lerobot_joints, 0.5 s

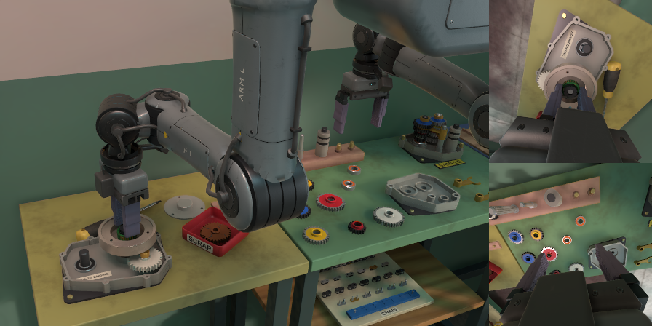R joints 0 -2 -1 101 -9 -101 10, 429 -221 156, 0 0 -100, 0 -100 0, 94. L joints -9 -1 6 99 68 -90 28, 319 350 90, 0 0 -100, 98 20 0, 32. Torso joints 646. Base. Camera -480 511 682, 78 -38 -50, -41 -91 5
{"right_j1.pos": -0.4, "right_j2.pos": -1.7, "right_j3.pos": -0.5, "right_j4.pos": 100.9, "right_j5.pos": -9.4, "right_j6.pos": -100.6, "right_j7.pos": 9.8, "right_grip.pos": 100, "left_j1.pos": -9.3, "left_j2.pos": -1.0, "left_j3.pos": 6.3, "left_j4.pos": 99.5, "left_j5.pos": 67.6, "left_j6.pos": -90.2, "left_j7.pos": 27.7, "left_grip.pos": 34, "t1.pos": 645.7, "forward.pos": 0.0, "left.pos": 0.0, "turn_left.pos": 0.0}

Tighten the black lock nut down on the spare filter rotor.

{"right_j1.pos": -0.4, "right_j2.pos": -1.7, "right_j3.pos": -0.5, "right_j4.pos": 100.8, "right_j5.pos": -9.4, "right_j6.pos": -100.6, "right_j7.pos": 9.8, "right_grip.pos": 100, "left_j1.pos": -8.9, "left_j2.pos": -1.2, "left_j3.pos": 6.3, "left_j4.pos": 99.1, "left_j5.pos": 69.7, "left_j6.pos": -89.8, "left_j7.pos": 86.4, "left_grip.pos": 34, "t1.pos": 646.2, "forward.pos": 0.0, "left.pos": 0.2, "turn_left.pos": 0.0}
